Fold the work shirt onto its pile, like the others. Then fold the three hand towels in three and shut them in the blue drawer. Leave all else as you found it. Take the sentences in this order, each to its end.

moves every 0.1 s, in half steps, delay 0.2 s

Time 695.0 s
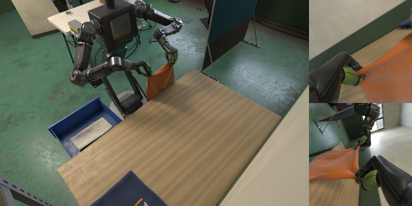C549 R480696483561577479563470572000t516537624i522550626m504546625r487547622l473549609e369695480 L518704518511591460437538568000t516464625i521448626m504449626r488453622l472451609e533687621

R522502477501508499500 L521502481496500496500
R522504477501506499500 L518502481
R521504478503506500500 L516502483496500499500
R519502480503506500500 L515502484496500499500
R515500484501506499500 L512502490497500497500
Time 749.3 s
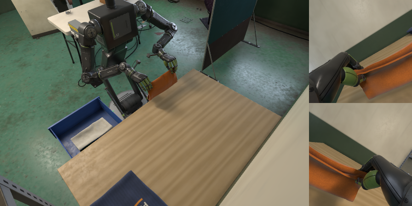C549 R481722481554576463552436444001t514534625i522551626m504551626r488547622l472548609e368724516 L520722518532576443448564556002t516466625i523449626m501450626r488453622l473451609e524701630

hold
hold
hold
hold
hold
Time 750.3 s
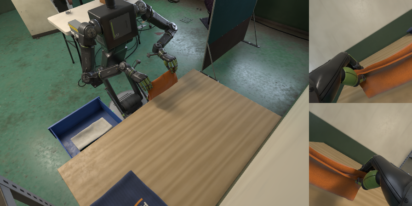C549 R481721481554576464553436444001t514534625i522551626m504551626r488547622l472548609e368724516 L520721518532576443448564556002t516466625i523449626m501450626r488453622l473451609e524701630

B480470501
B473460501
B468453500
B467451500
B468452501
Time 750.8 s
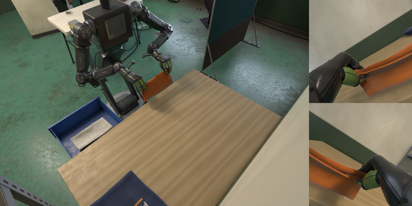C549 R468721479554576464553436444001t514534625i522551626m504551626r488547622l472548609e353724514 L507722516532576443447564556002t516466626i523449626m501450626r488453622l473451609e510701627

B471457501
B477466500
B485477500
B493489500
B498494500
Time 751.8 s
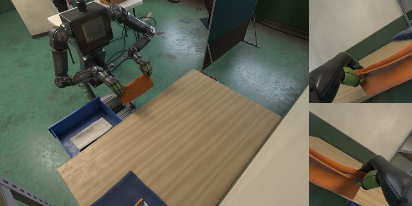C549 R434721473553576464553436444001t514534625i522551626m504551626r488547622l472548609e320724506 L473722509532576443447564555002t516466625i523449626m501450626r488453622l473451609e475701620

B496449499
B496445500
B496441500
B496437500
B496435499
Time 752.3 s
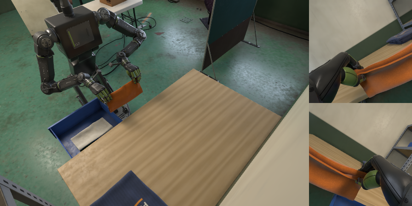C549 R413721456554576464553436444001t514534625i522551626m504551626r488547622l472548609e300724491 L452721493532576443447564556002t516466625i523449626m501450626r488453622l473451609e456701604

B496435499
B495436499
B495438500
B496441500
B497445500
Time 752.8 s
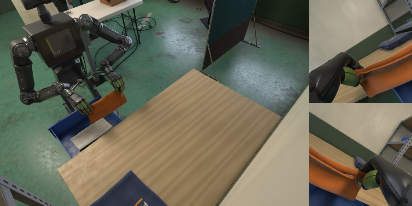C549 R386721434554576464553436444001t514534625i522551626m504551626r488547622l472548609e273724469 L425721470532576443448564556002t516466626i523449626m501450626r488453622l473451609e429701582

B497451500
B497458500
B498465499
B498473499
R502498504 B499482500
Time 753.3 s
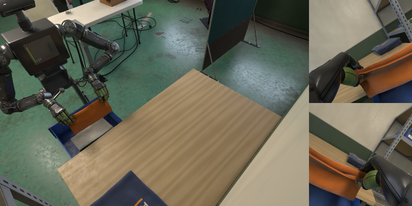C549 R363722416554576464552436444001t514534625i522551626m504551626r488547622l472548609e251724451 L403721452533576444448564556002t516466625i523449626m501450626r488453622l473451609e407701565

B499491500
hold
hold
hold
hold
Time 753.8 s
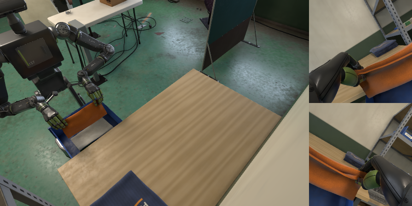C549 R357722411554576464552436444001t514534625i522551626m504551626r488547622l472548609e244724446 L396721447532576443448564556002t516466625i523449626m501450626r488453622l473451609e400701559

hold
hold
hold
hold
R500504500 L500504500
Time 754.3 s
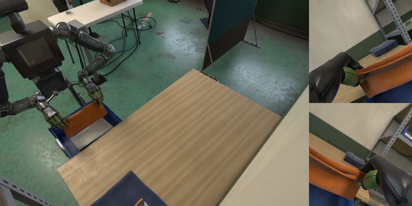C549 R357721411554576464552436444001t514534625i522551626m504551626r488547622l472548609e244724446 L396721447532576443448564556002t516466625i523449626m501450626r488453622l473451609e401701559

R501510499501500501500 L501510499501500501500
R501516499 L501516499
R503520497503500503500 L504520498503500503500
R504526496 L504526498503500503500
R506526497503500503500 L504526496503500503500
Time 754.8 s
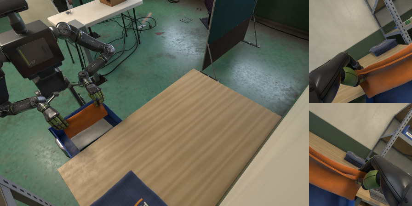C549 R357724411553577464553437443001t514534625i522551626m504551626r488547622l472548609e244724447 L397724447532576444447564556002t516466626i523449626m501450626r488453622l473451609e400701559

R504528496504500504500 L504528496503500503500
R504528496 L504528496503500503500
R504528496504500501500 L504526496503500503500
R504526496504500501500 L504526496504500501500
R503526494503500503500 L504526496504500504500e501500493
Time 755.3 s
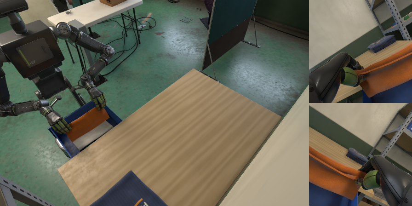C549 R359732409551579466555440442001t514534625i522551626m504551626r488547622l472548609e246725448 L398732446530579446446560558002t516466626i523449626m501450626r488453622l473451609e399703559

R503526494503500503500 L504526496504500504500e501500493
R504528496504500504500 L505526494503500503500e498502493
R505528494504500504500 L504528496503500503500
R505526494504500504500 L504528496504500504500
R504526496 L504528496504500504500
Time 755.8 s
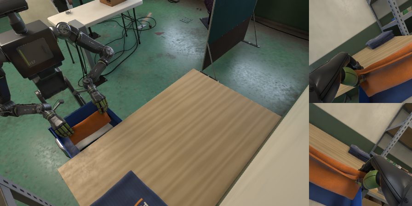C549 R360740408549581469556443439001t514534625i522551626m504550626r488547622l472548609e247725448 L400740444527581449444557560002t516466626i523449626m501450626r488453622l473451609e398704557

R503528494503500503500 L504526496503500503500
R503528494504500504500e507500493 L504526496503500503500
R501528496504500504500e508498491 L503528497503500503500
R500528497504500504500e506500497 L503528497504500504500
R501528499503500503500e507500501 L501528499504500504500
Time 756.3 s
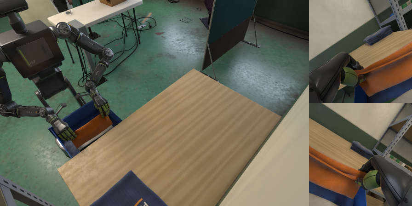C549 R362748406547584472558447438001t514534625i522551626m504550626r488547622l472548609e249726448 L401748443525584451442553562002t516466626i523449626m502450626r488453622l473451609e396706555

R501528499503500503500 L501528499503500503500
R500528500503500503500 L500528500503500503500
R499528499504500504500 L499528501503500503500
R496528502 L497528503503500503500
R496526504503500503500 L496528504503500503500e498504493
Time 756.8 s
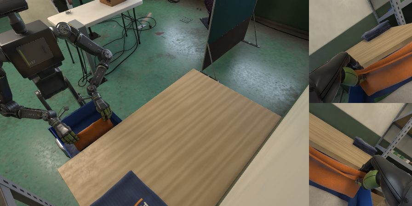C549 R363756406544586475559451436001t514534625i522551626m504550626r488547622l472548609e251726449 L402756442522586454441549564002t516466626i523449626m502450626r488453622l473451609e395708553

R492526509503500503500 L493524507503500503500
R489522512503500503500 L490522510503500503500
R484520515504500504500 L485520516503500503500
R482520516 L482518519504500501500
R481518518503500503500 L482516519506500503500
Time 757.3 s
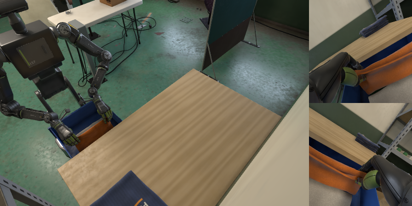C549 R362764407542588477560454435001t514534625i522551626m504550626r488547622l472548609e251727451 L401764443519588456440546565002t516467626i523449626m502450626r488453622l473451609e393709552

R482518519504500504500 L482518519504500504500
R482518519504500504500 L484516518503500503500
R484516518503500503500 L482516519503500503500
R481516518503500503500 L482516519504500504500
R482516519504500504500 L482516519504500504500
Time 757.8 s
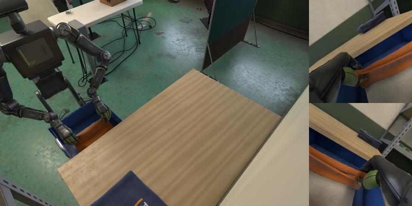C549 R357770412539590480562459433001t514534625i522551626m504550626r488547622l472548609e248727454 L396769448517590459439542567002t516467626i523449626m502450626r488453622l473451609e391711555

R482516519504500504500 L482516519504500504500
R482518519504500504500 L482518519504500504500
R482516516504500504500 L484518518504500504500e499500504
R482516516504500504500e489498500 L482518519504500504500e499500504
R482518519504500504500e489498500 L484516518504500504500e496502504
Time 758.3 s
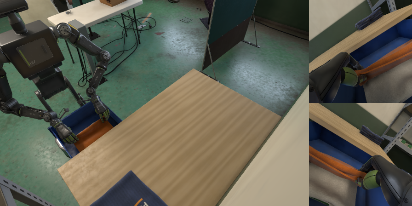C549 R352775417536592483563463432001t515534625i522551626m504550626r488547622l472548609e245728457 L392775453514592463437537568002t516467626i523449626m502450625r488453622l473451609e390712558

R484520518503500506500 L482518516504500504500e493504504
R486520515504500504500 L486518515504500504500e494504503
R489518512504500504500 L489518512504500504500e496504502
R490514510504500504500 L492516509e497504500
R492510506 L492512506503500503500
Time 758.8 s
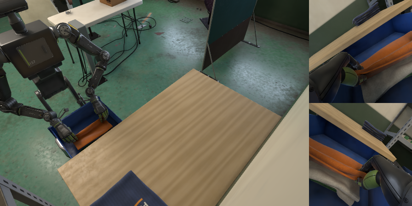C549 R348780421533593487564468430001t515534625i522551626m504550625r488547622l472548609e242727458 L387780458511594466436532570002t516467626i523449626m502450625r488453622l473451609e389713559

R494506503501500501500
R497502500501500501500
hold
R499498501
R499498501
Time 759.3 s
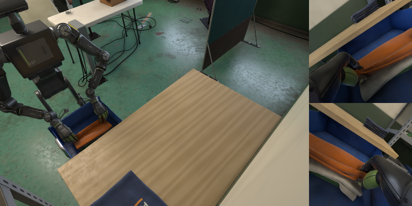C549 R347783423531594489565470430001t515534625i522551626m504550625r488547622l472548609e242728459 L386783459509594468435530570002t516467626i523449626m502450625r488453622l473451609e388713559

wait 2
Rt505537483l500501500 Lt504461482i496521490m503510495
Rt503525490i498491496m501499498r499508501l499507501 Lt502474489i498509496m502503498r499492501l498493501
Rt501500498i499512501m500515501r499520502l498520502 Lt500499498i499488501m501485501r497478502l497478502
R500496500t500481500i499524501m500525501r499531501l499527501 Lt499519499i500476500m500471501r499468501l498472501
Rt500475500i500527499m500522500r500522499l502526499 L501498501t499524500i499473499m501476500r500477500l501476499
Rt500477500i500520498m500514499r501510498 L500496500t499522500i498479498m502486499r502490498
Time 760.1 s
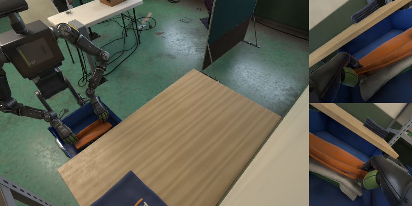C549 R347783423531595489565471430008t515535624i521557627m504559626r487560623l470561611e242728458 L386783459509594468435530570008t516466624i522443627m502442626r486439623l470437611e388713559

R499496501t500491499m500509499r501506499l502508498 L500494500t500508499i499491499m502493499r502495499l502493498
R500494500499500499500t500499500i500502500 Lr501497499
R500494500t500502500m500503500r500504500 L500494500t500498500
R499494501 L499492499
R497492500 L499492499
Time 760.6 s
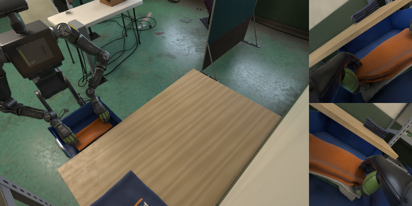C549 R347782422531594488565470430054t515512624i521581625m504580625r488580622l473583609e242728458 L386782459509595469435529570053t515488624i521419625m504420625r488420622l472417609e388713559

R497490500 L499492501
R500490500 L499490501
R500490500 L500488500
R500486500 L500486500
R500484500 L500484500
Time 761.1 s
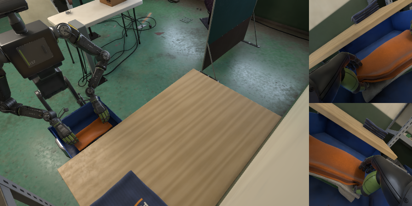C549 R347781422531594488565470430052t515513624i521580626m504581625r488581622l473583609e242727458 L386781459509595469435529570052t515487624i521419625m504419625r488419621l472417609e389713559

R499480501 L499482501
R499478501 L499478501
R499474501 L500472500
R500470500 L500470500
R500464500 L499464499
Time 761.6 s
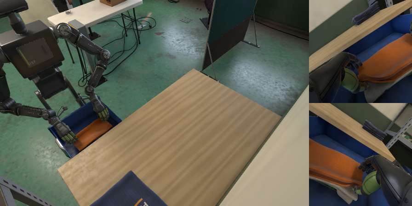C549 R347776422531594488565470430052t515513624i521580626m504581625r488581622l473583609e241727457 L387776459509594468435529570052t515487624i521419625m504419625r488419621l472417609e390711560

R500460500 L497460500
R500456500500498500500 L500456500e516484501
R499456499 L500456500e517482499
R500456500 L499458501e514484500
R499458501 L499460501e513488501
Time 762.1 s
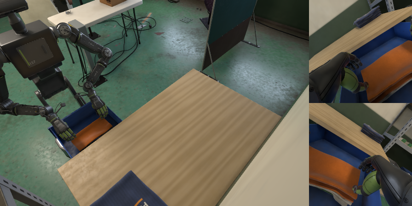C549 R348766422531594489565470430052t515513624i521580626m504581625r488581622l473583609e240726454 L387766458509594468435530570052t515487624i521419625m504419625r488419621l472417609e393708561

R499464501 L497464500e510490501
R499470499 L499468499e508492500
R500476500 L500476500e506492500
R500484500 L500484500e504496498
Le501498499
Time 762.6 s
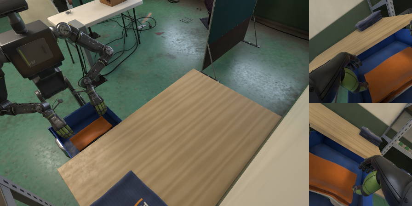C549 R348757422531594489565470430052t515513624i521580626m504581625r488581622l473583609e239725451 L387757458509594468435530570052t515487624i521419625m504419625r488419621l472417609e397705561

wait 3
L499498501
hold
hold
R489492515499500499500t500505500i500495500m500495500r500495500l500494500 L497492506t500512500i500489500m500489500r500488500l500489498
R477484528494500497500 L499486513t500521500i500477500m500478500r500479500l500480494
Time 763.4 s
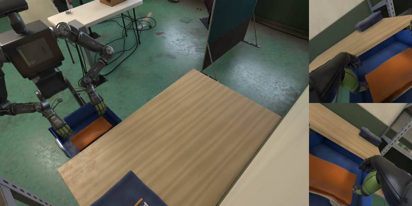C549 R348756422531594489565470430052t515513624i521580626m504581625r488581622l473583609e240724450 L387756458509594468435529570052t515487624i521419625m504419625r488419621l472417609e397704561

R465478538493498496500t500505500i500495500m500495500r500495500l500494500e460494520 L498480520t501521499i500478499m500477500r500476500l500481493
R456476547491498495500t500504500i500494500m500495500r500495500l500494500e450492524 L499476524t500515498m500485499
R451476555488498495500t500504500i500494500m500495500r500495500l500494500 L501474528i500496499
R450480560489496495500t500504500i500494500m500495500r500495500l500494500 L501474531500498500500l500500501
R448486561489496495500t500504500i500493500m500495500r500495500l500495500 L501472534
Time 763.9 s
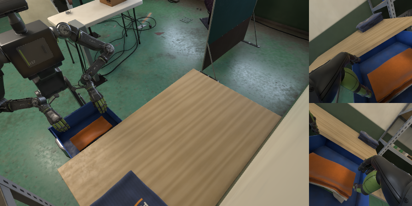C549 R340751431534592483565464433039t515519625i521573626m504574625r488574622l473574609e232724455 L387751462509594468435530570096t515510624i521397625m504395625r488394622l472396602e398702565

R447492563488496492500t500505500i500494500m500495500r500495500l500495500 L503474535l499500500
R446498564487496491500t500505500i500493500m500495500r500495500l500495500e433468566 L504474537500500497500l500499499
R443504567485496489500t500505500i500493500m500495500r500495500l500495500e433460569 L504476537
R440510573484496488500t500505500i500493500m500495500r500495500l500495500e435452576 L504476539500500497500
R439518574481496488500t500505500i500493500m500495500r500494500l500495500e442448571 L507476542500500497500
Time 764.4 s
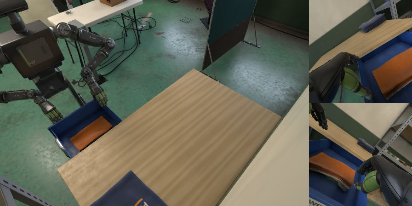C549 R326748447541587474564452440024t515526625i521563626m504566625r488566622l472566609e215718470 L388745472510594468435530570096t515512623i521394624m504394625r488393622l472398604e400696573

R446524570481496488500t500505500i500493500m500495500r500494500l500495500e456456547 L509476544500500497500
R458530562484494488500t500505500i500493499m500495500r500494500l500495500 L509478544500498497500
R475538542484494485500t500505500m500495500r500494500l500495500 L510480542501498496500
R488546524482496484500t500506500m500495500r500494500l500495500 L513482539501500496500
R498564517484496482500t500506500i500499500m500495500r500495500l500495500 L513486539500500497500
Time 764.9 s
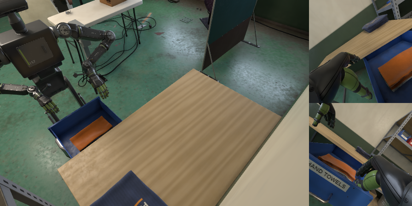C549 R313754465552577463560437451007t515533625i521552626m504558625r488557622l472558609e201707484 L390739484513594468435532569096t515512623i521394624m504394625r488393622l473399604e401687583

R502582513485498484500t500506500m500495500 L514486541500500497500
R506580505488498486500t500506500 L513488536500500497500
R511568500491498489500t500509497i500495498m500497499 L512490528
R515552492494500495500t502520491i499489495m501495497 L509494519
R516534485499500499500t502520491i499488495m501495497 L506494511
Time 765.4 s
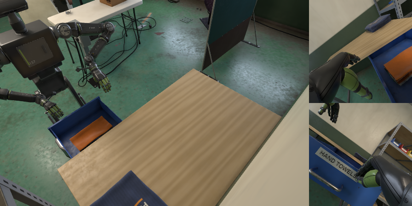C549 R313772469563563455551422463000t515540625i521552626m504551626r488551622l472552609e211715479 L394735495516593468436535569096t515512623i521394624m504394625r488393622l473399604e401675593

R511516488500500500500t502512495i499492497m500497499
Rt501502499i500497499m499500500
Rt500501499i500497499
Ri500497499
Rm501500500
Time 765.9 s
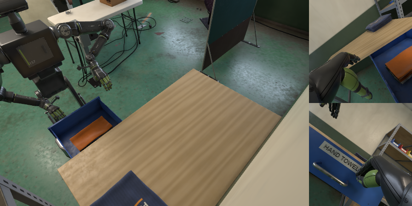C549 R316779467565560453549420465000t514543624i521551626m504550625r488551622l472552609e218720478 L396734497516593468436535569096t515512623i521394624m504394625r488393622l473399604e401671596

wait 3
R500500497m500499500
L500498497
R501500496
R500500497t501503499
L500500497
hold
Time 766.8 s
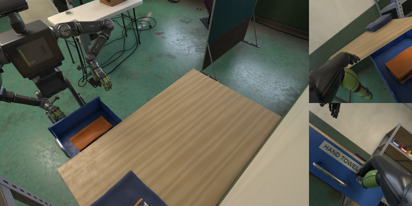C549 R316779467564561453549420465000t514542623i522551626m504550625r488551622l472552609e218720478 L396734497516593468436534569096t515512623i521394624m504394625r488393622l473399604e401671596

hold
R503498494
R507498490
R509500487
R508500488
R508500488
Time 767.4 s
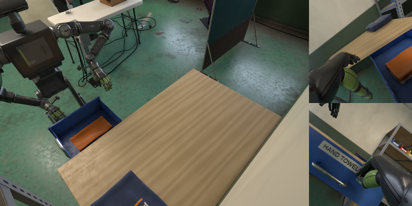C549 R317779466564561453549420465000t515541623i522551626m504550625r488551622l472552609e218720478 L396734497516593468436535569096t515512623i521394624m504394625r488393622l473399604e401671596

R508498488
R512500487
R515500484
R519500477
R524500471
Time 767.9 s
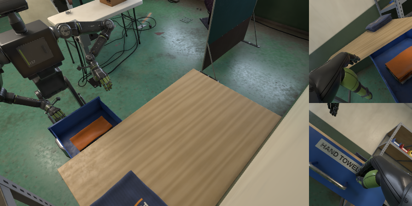C549 R320779463564561453549420465000t515541624i522551626m504549624r488551622l472552609e220721477 L396734497516593468436535569096t515512623i521394624m504394625r488393622l473399604e401671596

R530500465e517510494
R533500462500500497500
R535500459 L500498497
R538500456500502500500
R541500453500502500500t501504499i499497499
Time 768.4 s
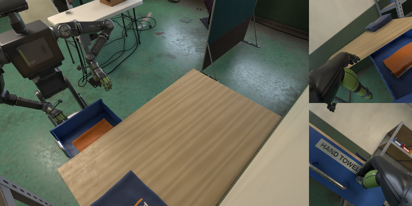C549 R326779456565560453548420465000t515541624i522551626m505548624r488551622l472552609e224723475 L396735497516593468436534569096t515512623i521394624m504394625r488393622l473399604e401671596

R542500452
R541500450
R541500450500502500500
R542500452
R542498452t500504499
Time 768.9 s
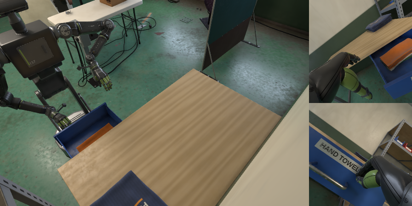C549 R336779445565559452548420465000t515541624i521551626m505548624r488551622l472552609e231726470 L396734497516593468436535569096t515512623i521394624m504394625r488393622l473399604e401671596

R542500452
R542500452499502499500e541506486
R542500452e543506486
R542500452e542504482
R541498450
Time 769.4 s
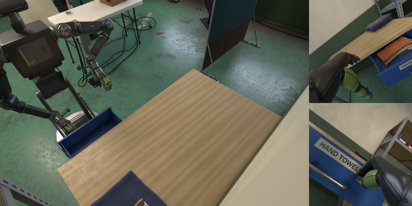C549 R348779433565559451547419465000t515541624i521551626m505548624r488551622l472552609e241729465 L396734497516593468436535569096t515512623i521394624m504394625r488393622l473399604e401671596

R539498452
R539500455501502499500i500498499
R538500456
R535500459
R534500461500500500500
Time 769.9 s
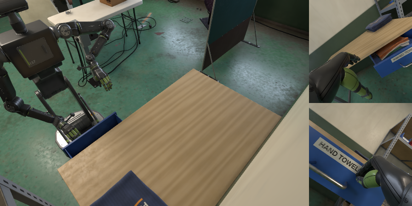C549 R358779421565558450546419464000t515541624i521551625m505548624r488551622l472552609e253729459 L396734497516593468436534569096t515512623i521394624m504394625r488393622l473399604e401671596

R533500465
R530498468500502500500
R524498471
R522500474
R518500478499500499500
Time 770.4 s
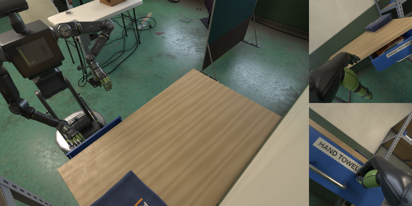C549 R368779411564558450545418464000t515541624i521551625m504548624r488551622l472552609e264728454 L396735497516593468436534569096t515512623i521394624m504394625r488393622l473399604e401671596

R515498481
R512498487
R511498488t501504499i499497499
R508498491
R505498494
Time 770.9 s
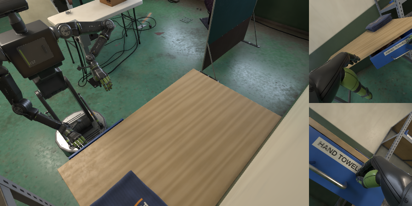C549 R372779406564557449545418465000t515541624i521551625m504548624r488551622l472552609e272726451 L396735497516593468436534569096t515512623i521394624m504394625r488393622l473399604e401671596

R501498496
Ri500497499
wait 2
R501498499t500504499
R504498496
R507498493
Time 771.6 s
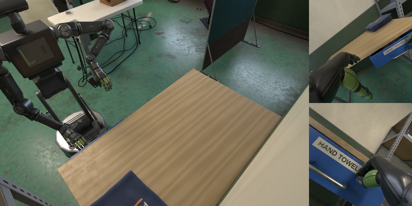C549 R374779405564557449545418464000t515541624i521551626m504548624r488551622l472552609e274725450 L396735497516593468436534569096t515512623i521394624m504394625r488393622l473399604e401671596

R505498491
R504498493
R504498493
R505498491
R507498493
